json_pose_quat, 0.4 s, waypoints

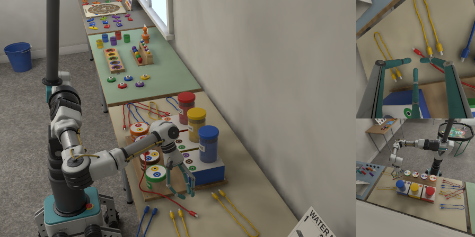R 503 -555 79, 24 -35 -90, -56 71 -43, 28, tips 0 -21 199, 18 10 199, -18 10 199. Base. Camera 163 -1726 1224, 22 81 -54, 96 -28 -3
{"arm": {"position": [0.503, -0.555, 0.079], "rotation": [0.058, -0.315, 0.923, -0.211], "gripper": 0.028, "thumb": [0.000, -0.021, 0.199], "index": [0.018, 0.010, 0.199], "middle": [-0.018, 0.010, 0.199]}, "base": [0.000, 0.000, 0.000]}

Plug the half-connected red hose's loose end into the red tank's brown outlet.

{"arm": {"position": [0.508, -0.568, 0.046], "rotation": [0.068, -0.291, 0.929, -0.217], "thumb": [0.000, -0.021, 0.200], "index": [0.017, 0.010, 0.199]}}
